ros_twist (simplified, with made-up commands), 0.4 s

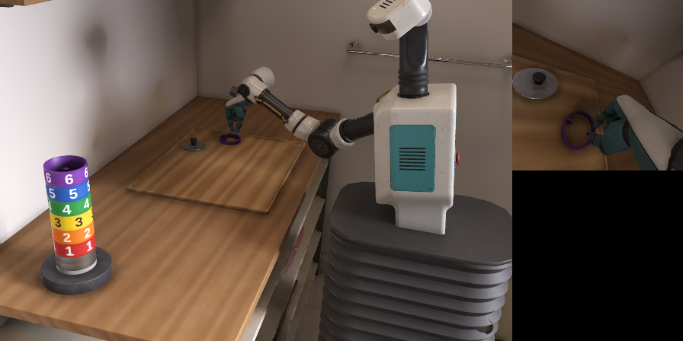R 637 -502 851, 0 0 -100, 88 -47 -1, 1, tips 15 35 124, 16 58 125, 6 44 74, -10 40 66, -21 39 59. Base. Camera 14 1245 1543, 27 -87 -42, -95 -31 4

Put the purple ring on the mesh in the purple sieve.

twist: {linear: {x: 0.001, y: -0.003, z: -0.059}, angular: {x: 0.00, y: 0.00, z: -0.01}}
gripper: {position: 0.001}
thumb: {thumb_x: 0.000, thumb_y: 0.000, thumb_z: 0.000}
index: {index_x: 0.000, index_y: 0.000, index_z: 0.000}
middle: {middle_x: 0.000, middle_y: 0.000, middle_z: 0.000}
ring: {ring_x: 0.000, ring_y: 0.000, ring_z: 0.000}
little: {little_x: 0.000, little_y: 0.000, little_z: 0.000}
cmd_vel: {linear: {x: 0.000, y: 0.000}, angular: {z: 0.000}}
